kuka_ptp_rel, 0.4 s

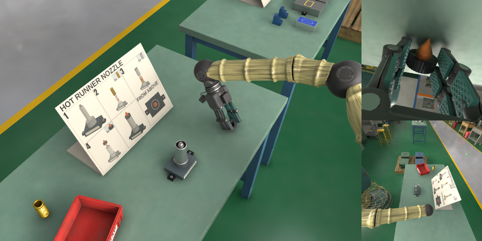R joints 131 57 21 69 -44 -106 -160, 640 -674 31, -55 28 -79, -46 -89 1, 40. Torso joints 480. Camera 591 240 1067, 18 -63 -75, -96 -27 0

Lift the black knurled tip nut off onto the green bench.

PTP_REL {A1 3.31, A2 0.66, A3 -0.87, A4 2.08, A5 -1.65, A6 1.70, A7 2.53}
GRIP(30.4)
